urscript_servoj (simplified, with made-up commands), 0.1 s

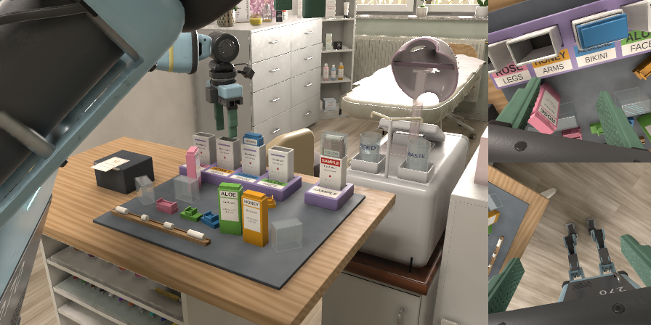R joints 154 -2 -83 55 -57 115 -112, 430 33 506, 0 0 -100, 0 -100 0, 110. L joints -25 101 43 69 99 -87 6, 423 675 168, 0 0 -100, 32 -95 0, 64. Torso joints 436. Base. Camera 288 -479 534, 14 92 -37, 99 -17 -4
right: servoj([2.6834, -0.0407, -1.4470, 0.9622, -0.9949, 2.0100, -1.9604])
right: rq_move(0)
left: servoj([-0.4364, 1.7577, 0.7445, 1.2124, 1.7221, -1.5098, 0.0998])
left: rq_move(107)
set_torso([0.436])
set_base([0.000, 0.000, 0.0000])

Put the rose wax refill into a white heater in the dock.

left: servoj([-0.2978, 1.5883, 0.7641, 1.3646, 1.5705, -1.6255, -0.1344])
